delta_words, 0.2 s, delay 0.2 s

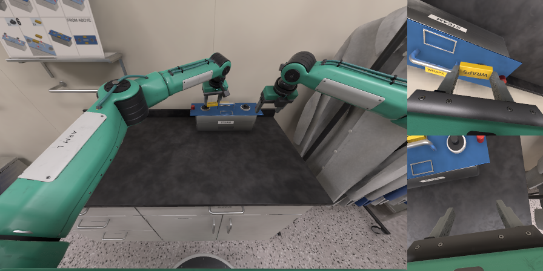R 279 310 519, 0 92 40, 100 0 1, 80. L 44 342 653, -8 94 34, -97 0 -23, 59. Base. Head 0 41. Camera 534, 0 66 75, 100 0 0

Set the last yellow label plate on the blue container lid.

R right 0 L right 67 down 12 away 4 cw 11 close 3 B500500500
